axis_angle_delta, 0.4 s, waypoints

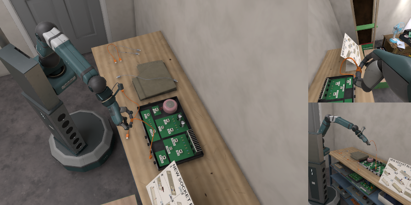R 5 -682 388, 50 -49 -71, -82 -52 -22, 4, tips 17 33 106, 19 60 108, 7 45 62. Base. Camera -394 -1105 1410, 44 33 -83, 60 -80 0

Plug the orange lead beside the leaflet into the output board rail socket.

position: -0.1 0.0 0.0; rotation: -0.12 0.35 -0.93 0.3; gripper: 0.0; thumb: 0.0 0.7 -0.4; index: 0.1 -0.8 -0.4; middle: 0.0 0.0 0.0
base: 0.0 0.0 0.0
